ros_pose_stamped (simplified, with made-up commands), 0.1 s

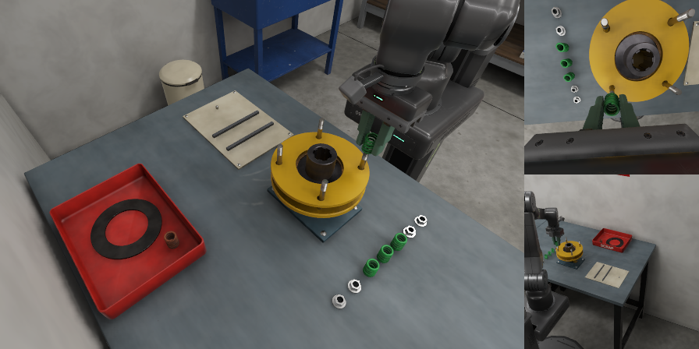R 439 112 183, 0 0 -100, -1 -100 0, 23. Base. Camera 843 299 581, -41 -49 -77, -76 65 -1
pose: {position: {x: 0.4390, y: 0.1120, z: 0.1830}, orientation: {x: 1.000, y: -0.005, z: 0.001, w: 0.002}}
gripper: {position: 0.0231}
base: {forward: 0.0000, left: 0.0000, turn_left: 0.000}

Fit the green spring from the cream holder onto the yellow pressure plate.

pose: {position: {x: 0.4395, y: 0.1123, z: 0.1553}, orientation: {x: 1.000, y: -0.005, z: 0.001, w: 0.001}}
gripper: {position: 0.0162}
base: {forward: 0.0000, left: -0.0001, turn_left: 0.000}
